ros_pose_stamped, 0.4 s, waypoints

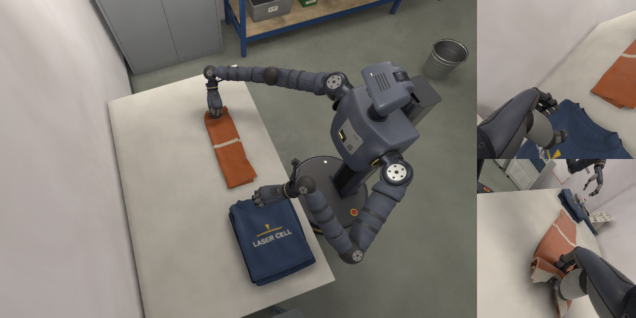R 573 -482 818, 21 11 -97, 1 99 12, 5, tips 16 42 122, 22 62 125, 5 62 125, -13 56 122, -28 58 110. L 543 96 982, 17 -6 -98, -93 31 -18, 39, tips 15 -20 124, 21 -74 125, 4 -74 125, -13 -74 122, -28 -77 109. Base. Camera 731 415 2113, -12 -42 -90, -94 35 -4
right_pose: {position: {x: 0.5729, y: -0.4824, z: 0.8176}, orientation: {x: 0.011, y: 0.993, z: 0.058, w: 0.107}}
right_gripper: {position: 0.0046}
right_thumb: {thumb_x: 0.0164, thumb_y: 0.0420, thumb_z: 0.1215}
right_index: {index_x: 0.0223, index_y: 0.0616, index_z: 0.1252}
right_middle: {middle_x: 0.0046, middle_y: 0.0616, middle_z: 0.1254}
right_ring: {ring_x: -0.0125, ring_y: 0.0557, ring_z: 0.1216}
right_little: {little_x: -0.0278, little_y: 0.0576, little_z: 0.1096}
left_pose: {position: {x: 0.5426, y: 0.0961, z: 0.9823}, orientation: {x: -0.581, y: 0.809, z: -0.076, w: 0.051}}
left_gripper: {position: 0.0393}
left_thumb: {thumb_x: 0.0146, thumb_y: -0.0199, thumb_z: 0.1244}
left_index: {index_x: 0.0208, index_y: -0.0742, index_z: 0.1255}
left_middle: {middle_x: 0.0036, middle_y: -0.0743, middle_z: 0.1253}
left_ring: {ring_x: -0.0126, ring_y: -0.0744, ring_z: 0.1219}
left_little: {little_x: -0.0278, little_y: -0.0769, little_z: 0.1094}
base: {forward: 0.0000, left: 0.0000, turn_left: 0.000}

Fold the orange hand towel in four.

right_pose: {position: {x: 0.5727, y: -0.4817, z: 0.8310}, orientation: {x: 0.011, y: 0.993, z: 0.051, w: 0.104}}
right_gripper: {position: 0.0000}
right_thumb: {thumb_x: 0.0190, thumb_y: 0.0681, thumb_z: 0.1081}
right_index: {index_x: 0.0200, index_y: 0.0414, index_z: 0.1169}
right_middle: {middle_x: 0.0046, middle_y: 0.0511, middle_z: 0.1208}
right_ring: {ring_x: -0.0125, ring_y: 0.0551, ring_z: 0.1216}
right_little: {little_x: -0.0279, little_y: 0.0566, little_z: 0.1096}
left_pose: {position: {x: 0.5433, y: 0.0955, z: 0.9820}, orientation: {x: -0.581, y: 0.809, z: -0.076, w: 0.051}}
left_gripper: {position: 0.0395}
left_thumb: {thumb_x: 0.0147, thumb_y: -0.0201, thumb_z: 0.1244}
left_index: {index_x: 0.0208, index_y: -0.0735, index_z: 0.1254}
left_middle: {middle_x: 0.0036, middle_y: -0.0744, middle_z: 0.1253}
left_ring: {ring_x: -0.0126, ring_y: -0.0737, ring_z: 0.1219}
left_little: {little_x: -0.0278, little_y: -0.0767, little_z: 0.1094}
